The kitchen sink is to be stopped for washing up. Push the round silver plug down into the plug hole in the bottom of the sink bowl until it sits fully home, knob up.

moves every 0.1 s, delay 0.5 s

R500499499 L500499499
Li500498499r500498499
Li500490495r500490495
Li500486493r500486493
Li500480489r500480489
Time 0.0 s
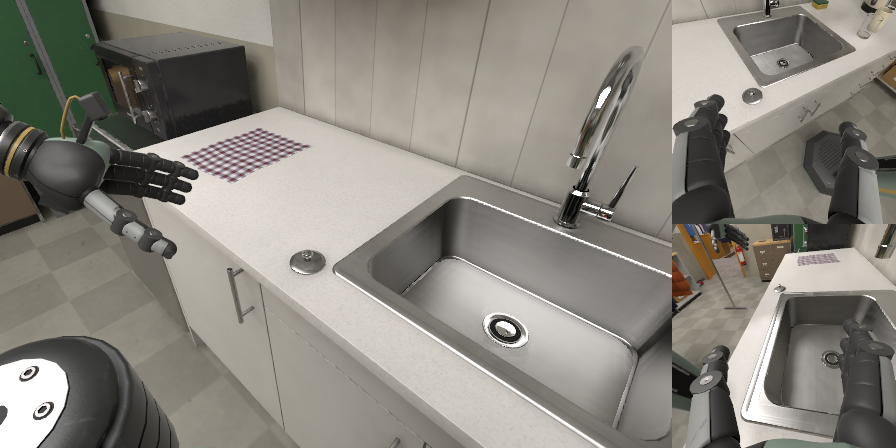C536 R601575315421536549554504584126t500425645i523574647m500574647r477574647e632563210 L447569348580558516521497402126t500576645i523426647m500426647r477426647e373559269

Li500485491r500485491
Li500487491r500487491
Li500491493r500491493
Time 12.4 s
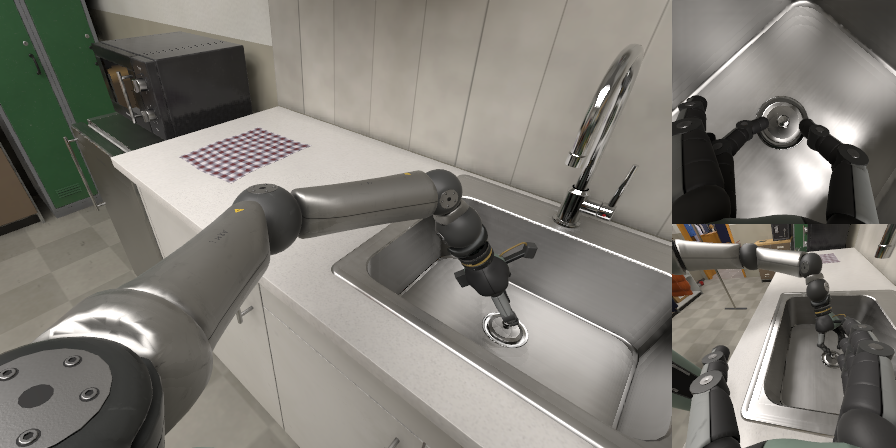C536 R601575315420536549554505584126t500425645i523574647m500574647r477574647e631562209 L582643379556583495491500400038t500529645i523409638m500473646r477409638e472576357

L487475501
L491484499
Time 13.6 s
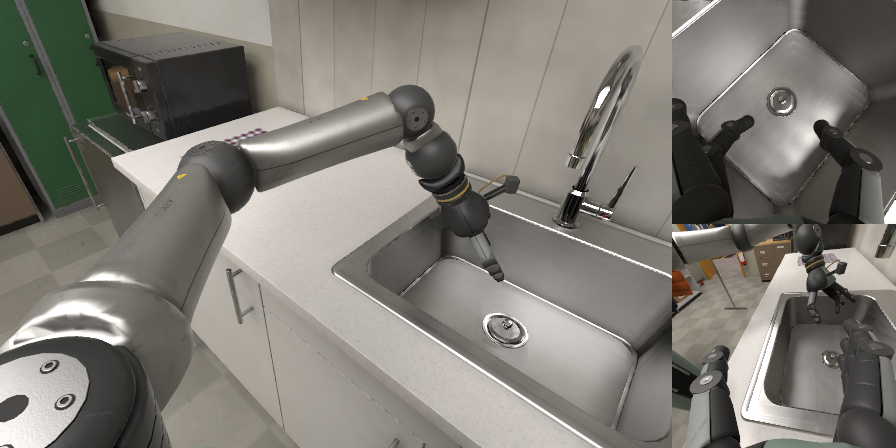C536 R601575315421536549554505584126t500425645i523574647m500574647r477574647e631563209 L566612380556583495491500400070t500545645i523398629m500457647r477400631e458562359

hold
hold
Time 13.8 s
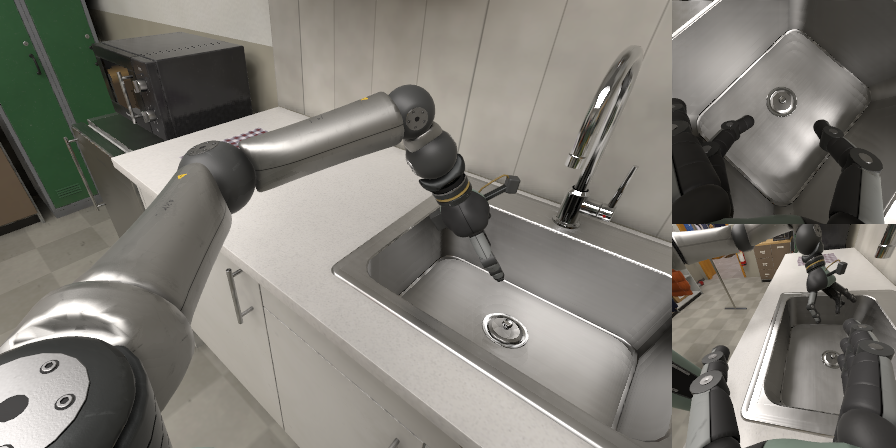C536 R601575315421536549554504584126t500425645i523574647m500574647r477574647e631563209 L567612380556583495491500400070t500545645i523398629m500457647r477400631e458562359

hold
hold
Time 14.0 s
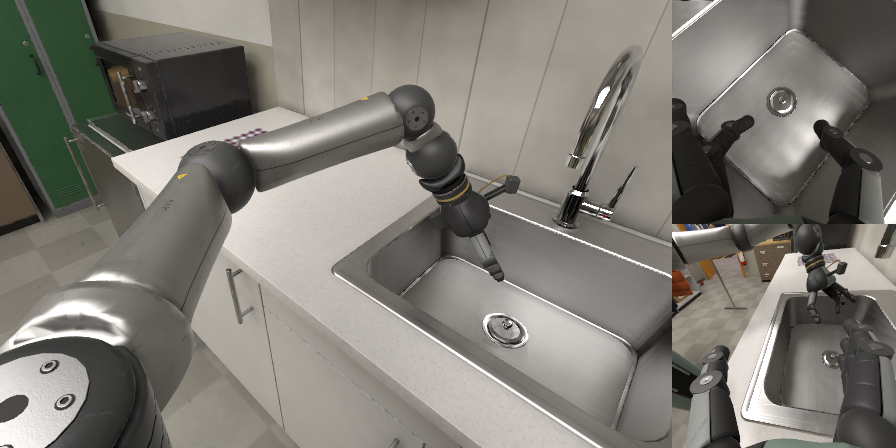C536 R601575315421536549554504584126t500425645i523574647m500574647r477574647e631563209 L567612380556583495491500400070t500545645i523398629m500457647r477400631e458562359

done
